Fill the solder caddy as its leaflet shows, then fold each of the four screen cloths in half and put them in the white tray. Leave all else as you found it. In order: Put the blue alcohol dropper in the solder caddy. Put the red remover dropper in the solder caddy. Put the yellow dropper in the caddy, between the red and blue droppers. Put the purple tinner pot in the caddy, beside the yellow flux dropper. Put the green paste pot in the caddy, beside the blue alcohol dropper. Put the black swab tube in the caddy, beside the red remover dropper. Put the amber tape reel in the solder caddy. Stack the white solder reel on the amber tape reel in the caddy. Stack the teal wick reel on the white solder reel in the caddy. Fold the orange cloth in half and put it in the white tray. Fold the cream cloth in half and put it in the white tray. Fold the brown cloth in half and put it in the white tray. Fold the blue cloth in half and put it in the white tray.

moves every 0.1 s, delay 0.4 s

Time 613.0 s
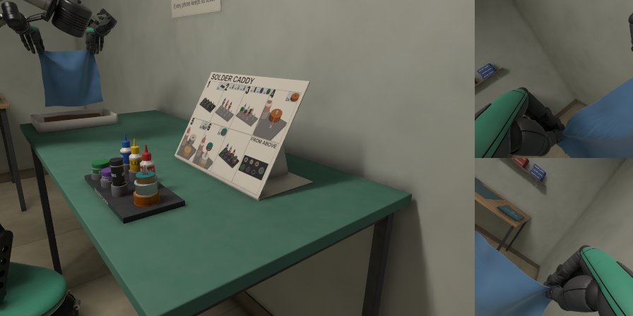C518 R340506643467588534448453571000t514546624i522552626m502548626r487547622l472549609e374480529 L297504618497588548530546416000t514456624i523449626m506451626r487453622l473451609e225501574

hold
hold
hold
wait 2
R500502500e497507500 L500502500e503509490
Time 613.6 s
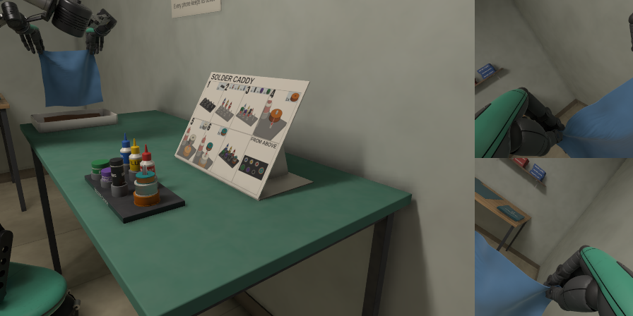C518 R340506643467588534448453571000t514546624i522552626m502548626r487547622l472549609e374480529 L297504618497588548530546416000t514456624i523449626m506451626r487453622l473451609e225501574

R500509500e491524501 L500509500e507526475
R500518500e486539502 L500518499e510539465
R500524500e485544502 L500523499e512542463
R500522500e487541503 L500522500500500500500e513539464
R500516501e489535503 L500517501e514532466
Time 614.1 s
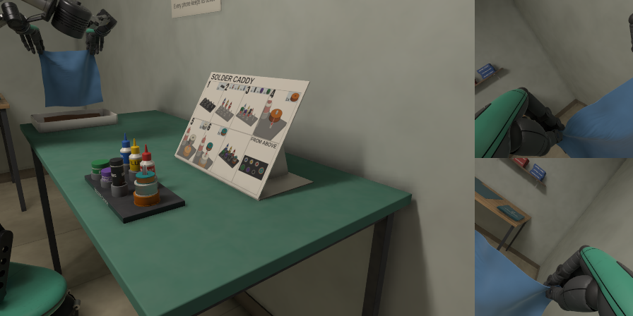C518 R340508644468588534448453571000t514546624i522552626m502548626r487547622l472549609e373484529 L297506618497588547530546416000t514456624i523449626m506451626r487453622l473451609e226505569

R500508501e489524503 L499509500e514521468
Re492511502 Le509508477
hold
hold
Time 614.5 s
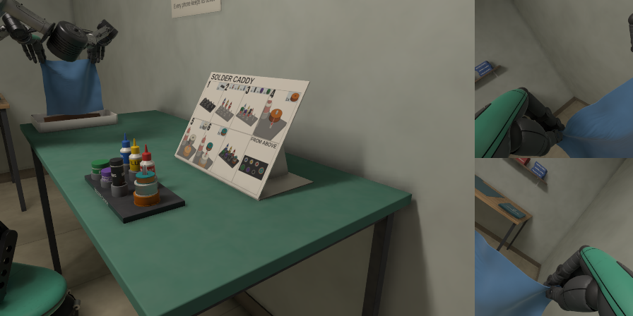C518 R340518643467588534448453571000t514546624i522552626m502548626r487547622l472549609e367501530 L297516618497589546529545416000t514456624i523449626m506451626r487453622l473451609e231522554

R500501499500500500500
R500501500
hold
hold
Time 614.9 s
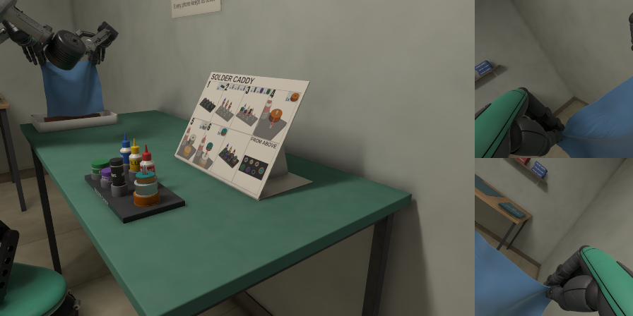C518 R340518644467588534448453571000t514546624i522552626m502548626r487547622l472549609e365504531 L297516618497588547530546416000t514456624i523449626m506451626r487453622l473451609e234524548

hold
hold
hold
hold
